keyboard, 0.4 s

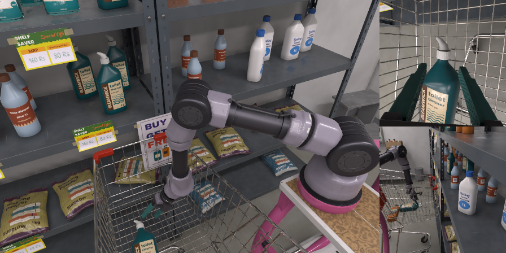R -181 977 657, -55 83 -2, 78 53 34, 51. Camera 1681, -1 61 79, 100 2 0

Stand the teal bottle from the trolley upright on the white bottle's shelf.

> f9 s2
